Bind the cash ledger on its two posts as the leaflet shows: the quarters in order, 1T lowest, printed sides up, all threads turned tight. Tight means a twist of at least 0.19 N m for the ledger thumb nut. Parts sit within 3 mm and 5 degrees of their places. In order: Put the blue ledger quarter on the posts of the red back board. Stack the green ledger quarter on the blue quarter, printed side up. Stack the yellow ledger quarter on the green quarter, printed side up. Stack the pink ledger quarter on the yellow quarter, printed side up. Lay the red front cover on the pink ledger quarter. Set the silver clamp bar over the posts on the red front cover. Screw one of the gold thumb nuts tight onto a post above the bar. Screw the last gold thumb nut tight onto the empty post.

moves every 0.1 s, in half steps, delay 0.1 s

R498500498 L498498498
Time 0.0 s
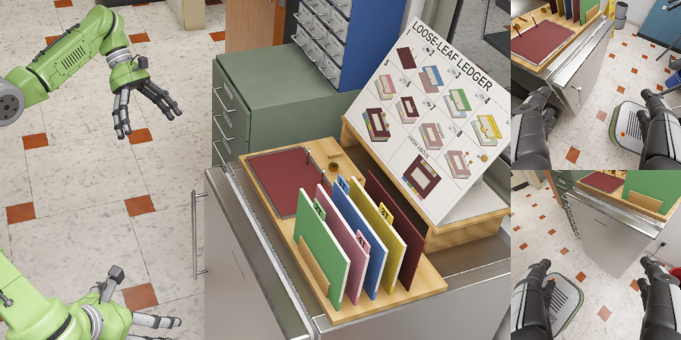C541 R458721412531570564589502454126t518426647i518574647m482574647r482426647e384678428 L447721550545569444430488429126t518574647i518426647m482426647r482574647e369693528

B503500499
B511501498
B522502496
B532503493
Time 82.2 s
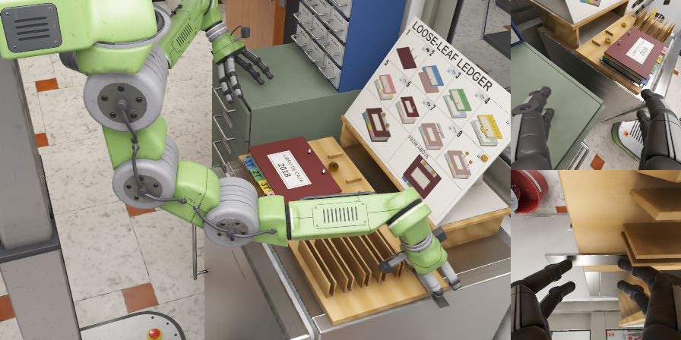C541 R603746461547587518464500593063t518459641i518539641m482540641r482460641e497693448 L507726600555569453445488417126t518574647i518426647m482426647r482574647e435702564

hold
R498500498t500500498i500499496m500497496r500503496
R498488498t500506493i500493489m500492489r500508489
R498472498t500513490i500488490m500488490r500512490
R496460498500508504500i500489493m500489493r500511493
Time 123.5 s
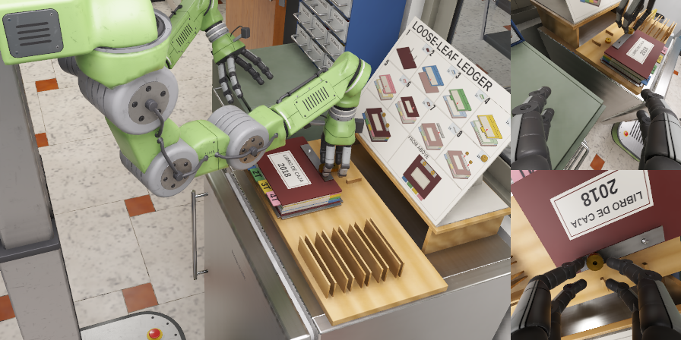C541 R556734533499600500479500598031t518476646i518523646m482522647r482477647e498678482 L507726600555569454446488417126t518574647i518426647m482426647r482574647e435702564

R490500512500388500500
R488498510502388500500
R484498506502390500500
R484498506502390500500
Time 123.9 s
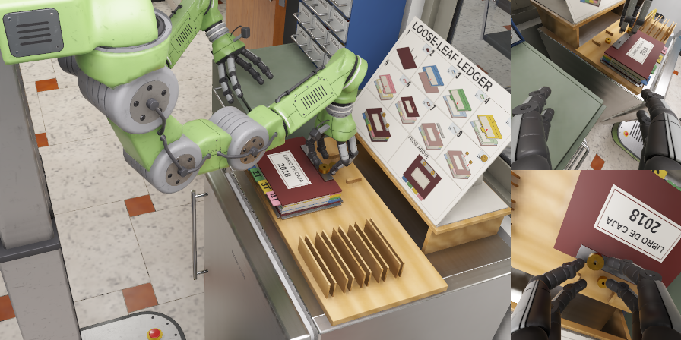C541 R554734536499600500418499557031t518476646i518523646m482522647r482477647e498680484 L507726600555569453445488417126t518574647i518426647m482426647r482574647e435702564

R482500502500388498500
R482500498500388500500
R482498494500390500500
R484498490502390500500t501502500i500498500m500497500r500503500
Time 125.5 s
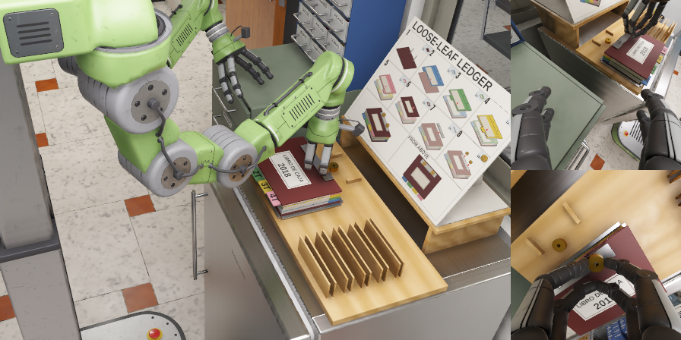C541 R548735533499600500467500406019t519484646i518518646m482505641r482495642e493689481 L507726600555569453445488417126t518574647i518426647m482426647r482574647e435702564

R508496510500610500500
R512496508500610500500
R512498506500610498500
R514496502500612498500
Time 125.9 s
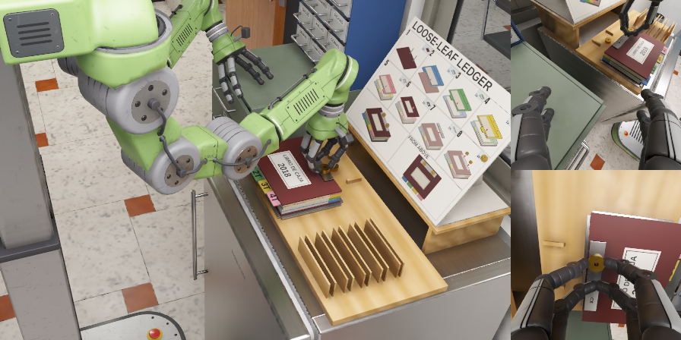C541 R550735536499600500408499461018t519484646i518519646m482505641r482495642e495686483 L507726600555569453445488417126t518574647i518426647m482426647r482574647e435702564

R514496500500612500500
R514498496500610500500
R514498494500610500500
R512496490500610500500e508490498 Le502498502
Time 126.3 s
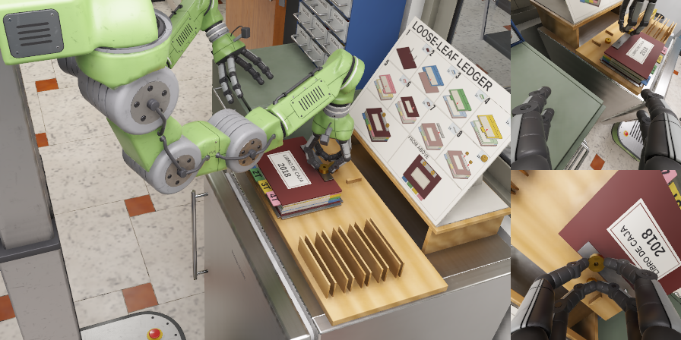C541 R554735535500600500415500552018t519484646i518518646m482505641r482495642e497680484 L507726600555569453445488417126t518574647i518426647m482426647r482574647e435702564

R510496488500610500500
R508498486500610500500
R504496484500610500500
R500496484500610500500
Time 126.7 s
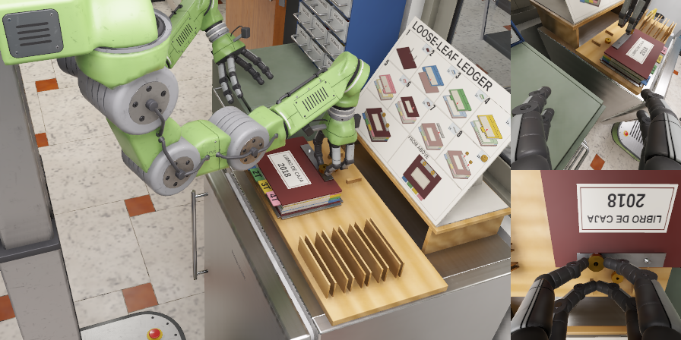C541 R556735533500600500471500596018t519484646i518518646m482505641r482495642e498679483 L507726600555569453445488417126t518574647i518426647m482426647r482574647e435701564

R498498484500610500500
R496498484500610500500t500524488i500467482m500479488r500521487
R492496484500610500500e492494490
R490496486500610500500e490496490
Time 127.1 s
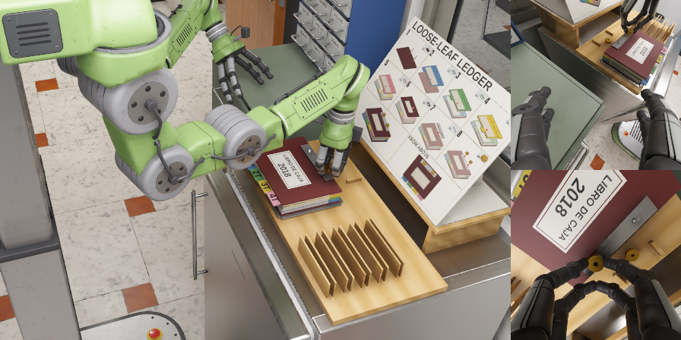C541 R555735529500600500560500580018t519483646i518518646m482505642r482495642e496676479 L507726600555569453445488417126t518574647i518426647m482426647r482574647e435701564

R488498488500610500500e490494492
R484498492500612500500 Le502504502
R484498494500612500500
R484496498500610500500
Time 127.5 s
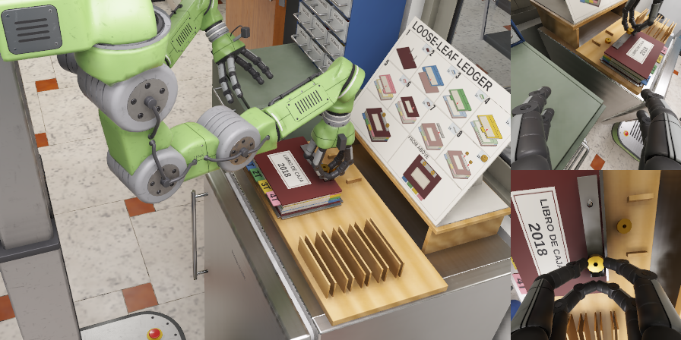C541 R552735528500600500598500519018t519483646i518518646m482505642r482495642e494676478 L507726600555569453445488417126t518574647i518426647m482426647r482574647e435701564

R484496500500610500500
R484498504500610500500
R486498508500610500500t500519491i500474488m500484491r500516491
R488498510500610500500t500506498i500491497m500494498r500506498
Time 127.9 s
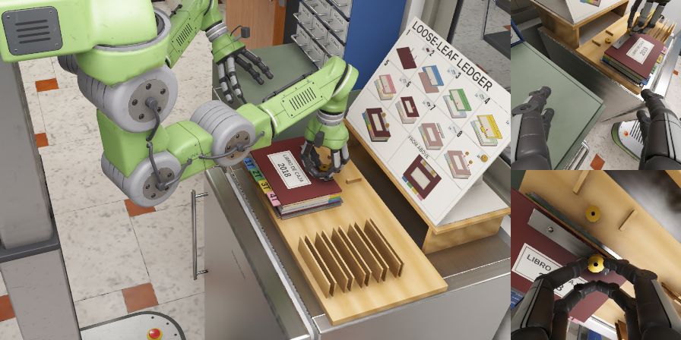C541 R549735529500600500573500432019t519483646i518518646m482506642r482495642e491671477 L507726600555569453445488417126t518574647i518426647m482426647r482574647e435701564

R490496510500596500500t500499500i500501500m500501500r500499500
R498492500500518500500t500499500m500501500r500499500
R506488488502434500500t500498500i500501500m500501500r500499500
R510490484502396500500t500498500i500501500m500502500r500498500
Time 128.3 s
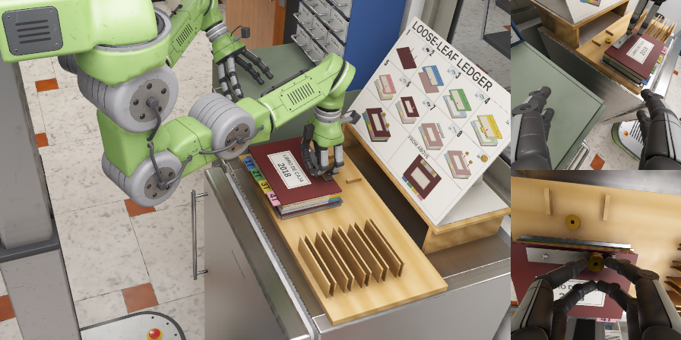C541 R549734529500600500562500421023t518481646i518520646m482508642r482493643e491669477 L507726600555569453445488417126t518574647i518426647m482426647r482574647e435701564

R510496486500388500500t500496500i500503500m500503500r500497500e508522498 Le502498502
R512500490500388500500t500497500i500501500m500505501r500495501
R514500494500388500500i500501500m500509502r500490502
R516498498500388500500m500510503r500489503
